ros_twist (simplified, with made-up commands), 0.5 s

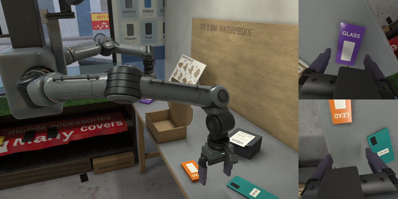R 587 -501 90, 0 0 -100, 99 12 0, 94. L 630 460 87, 0 -1 -100, -66 75 -1, 94. Base. Camera 207 -1049 637, 25 89 -37, 96 -28 -3

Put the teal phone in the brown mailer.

right_twist: {linear: {x: 0.004, y: -0.069, z: -0.005}, angular: {x: 0.01, y: 0.01, z: 0.06}}
right_gripper: {position: 0.094}
left_twist: {linear: {x: 0.003, y: 0.011, z: -0.001}, angular: {x: 0.00, y: 0.00, z: -0.04}}
left_gripper: {position: 0.094}
cmd_vel: {linear: {x: 0.000, y: 0.000}, angular: {z: 0.000}}
